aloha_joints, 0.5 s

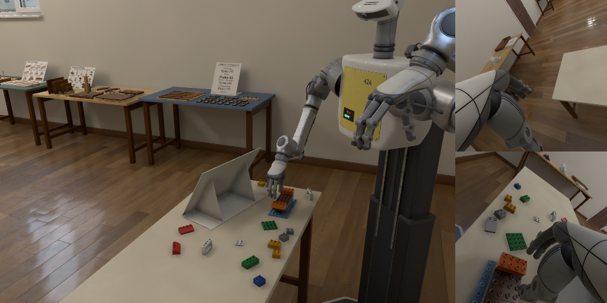R joints -38 68 -31 106 -36 3 69, 218 -413 109, 1 2 -100, 82 58 2, 56, tips 13 15 134, 25 86 136, 7 87 135, -11 44 71. L joints -3 83 48 139 93 -99 44, 402 450 666, 0 0 -100, -100 0 0, 104, tips 9 10 133, 25 -112 135, 6 -113 135, -11 -113 131. Torso joints 903. Base. Camera 940 1059 917, -29 -89 -34, -95 32 -2
[-0.051, 1.447, 0.837, 2.430, 1.620, -1.724, 0.768, 1.00, 0.009, 0.010, 0.133, 0.025, -0.112, 0.135, 0.006, -0.113, 0.135, -0.011, -0.113, 0.131, -0.663, 1.189, -0.549, 1.852, -0.625, 0.058, 1.196, 0.54, 0.013, 0.015, 0.134, 0.025, 0.086, 0.136, 0.007, 0.087, 0.135, -0.011, 0.044, 0.071, 0.903, 0.000, 0.000, 0.000]

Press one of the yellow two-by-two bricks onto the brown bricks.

[-0.051, 1.447, 0.838, 2.430, 1.620, -1.724, 0.767, 1.00, 0.009, 0.010, 0.133, 0.025, -0.112, 0.135, 0.006, -0.113, 0.135, -0.011, -0.113, 0.131, -0.855, 1.040, -0.318, 1.841, -0.531, -0.033, 1.243, 0.53, 0.012, 0.015, 0.134, 0.025, 0.087, 0.136, 0.007, 0.087, 0.135, -0.011, 0.044, 0.071, 0.903, 0.000, 0.000, 0.000]
